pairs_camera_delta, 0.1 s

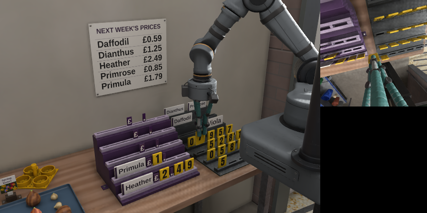R 151 94 1071, 3 93 36, 48 -32 81, 11. Base. Camera 623, -2 -93 -36

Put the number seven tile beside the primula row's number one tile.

position x=-52 y=-1 z=-19 rotation rx=+0.0 ry=-0.2 rz=+0.4 grip=-11 | base forward=+0 left=+0 turn_left=+0.0
